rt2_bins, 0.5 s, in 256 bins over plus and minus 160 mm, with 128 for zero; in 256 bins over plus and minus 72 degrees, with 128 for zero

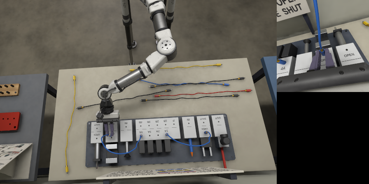R 952 -251 97, 82 0 -58, -1 -100 -1, 14. Base. Camera 1089 -66 1110, -33 -3 -94, 5 100 -4

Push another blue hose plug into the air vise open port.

0 133 129 123 128 128 128 255 128 128 128
